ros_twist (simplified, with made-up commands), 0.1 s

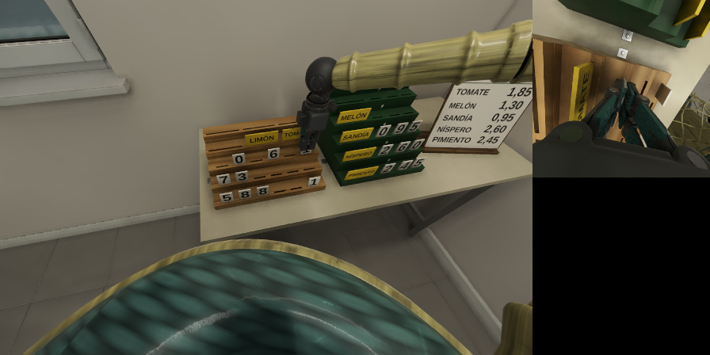R 641 43 128, -1 0 -100, -87 -50 1, 4. Base. Head 18 53. Camera 121 23 602, 57 19 -80, 31 -95 0

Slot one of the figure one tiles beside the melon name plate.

twist: {linear: {x: 0.001, y: -0.001, z: 0.067}, angular: {x: 0.00, y: 0.00, z: 0.00}}
gripper: {position: 0.000}
cmd_vel: {linear: {x: 0.000, y: 0.000}, angular: {z: 0.00}}
head: {pan: 0.00, tilt: 0.00}
